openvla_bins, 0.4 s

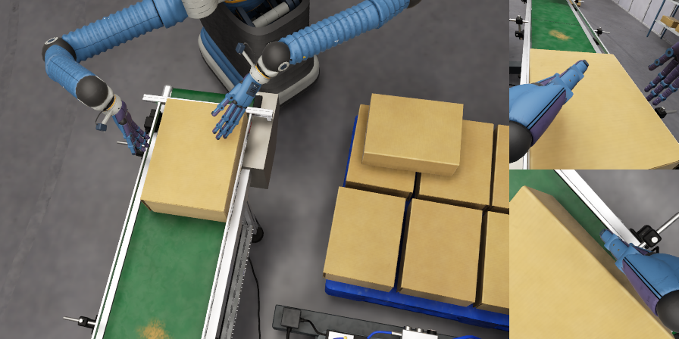R -289 -107 1634, 93 30 23, -32 34 88, 31, tips 62 120 83, 27 161 111, 4 172 118, -19 162 112. L -113 -227 1687, -72 4 69, 15 -97 20, 31, tips 62 -120 84, 27 -161 111, 4 -172 118, -18 -163 112. Camera 2343, -10 -37 -92

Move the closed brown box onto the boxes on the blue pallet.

131 132 130 128 128 128 68 128 128 128 128 128 128 128 128 128 128 128 128 141 151 103 151 94 91 68 128 128 128 128 128 128 128 128 128 128 128 128
